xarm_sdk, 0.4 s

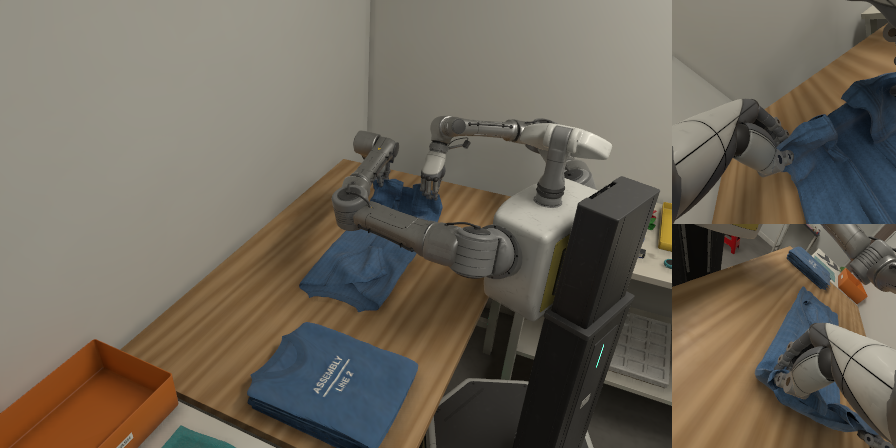R 549 -171 98, 3 -8 -100, -36 93 -9, 0, tips 18 46 132, 25 61 135, 7 61 134, -11 57 131. L 731 -93 99, 2 -4 -100, -43 90 -4, 3, tips 18 -45 132, 25 -64 136, 7 -63 135, -11 -58 132. Base. Camera -542 1205 1073, 64 -55 -54, -65 -76 -1
right.set_servo_cartesian([549.3, -170.7, 98.2, -175.1, -0.2, -158.6])
right.set_gripper_position(0)
right.move_thumb(18.0, 46.4, 132.5)
right.move_index(24.8, 61.0, 134.9)
right.move_middle(6.8, 60.7, 134.1)
right.move_ring(-11.0, 56.7, 130.8)
left.set_servo_cartesian([731.2, -93.4, 98.7, -177.6, 0.0, -154.5])
left.set_gripper_position(22)
left.move_thumb(17.8, -44.7, 132.1)
left.move_index(24.8, -63.7, 135.5)
left.move_middle(7.1, -63.4, 135.1)
left.move_ring(-11.1, -58.4, 131.8)
base.move(0.0, 0.0, 0.0)

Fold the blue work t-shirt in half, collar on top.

right.set_servo_cartesian([543.5, -155.5, 115.1, -173.8, -0.1, -158.6])
right.move_thumb(18.8, 61.2, 126.1)
right.move_index(22.9, 51.0, 131.1)
right.move_middle(6.6, 56.7, 132.3)
right.move_ring(-11.0, 57.1, 130.8)
left.set_servo_cartesian([724.8, -77.9, 115.6, -176.8, -0.1, -154.5])
left.set_gripper_position(0)
left.move_thumb(18.8, -58.7, 126.1)
left.move_index(22.9, -50.8, 130.6)
left.move_middle(6.6, -56.8, 132.2)
left.move_ring(-11.2, -58.7, 131.6)
